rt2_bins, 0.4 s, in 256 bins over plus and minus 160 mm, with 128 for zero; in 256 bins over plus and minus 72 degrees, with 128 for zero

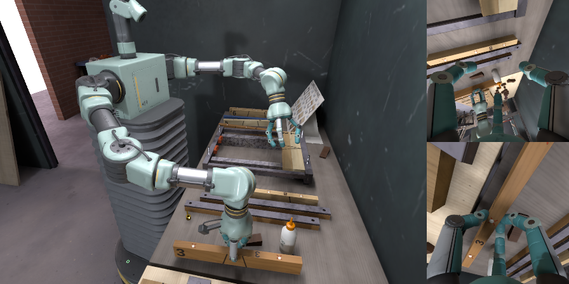R 612 -335 70, 0 1 -100, -22 98 1, 14, tips 0 -26 146, 10 7 142, -2 7 145. L 661 52 230, 32 -38 -87, 82 56 6, 84, tips 0 50 146, 43 -25 146, -43 -25 146. Base. Camera 759 -761 663, -38 79 -48, 91 42 -3

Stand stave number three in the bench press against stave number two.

0 125 123 181 131 128 139 255 128 128 128 128 128 128 127 127 129 60 122 146 114 112 80 104 128 128 128 128 128 128 128 128 128 128 128 128
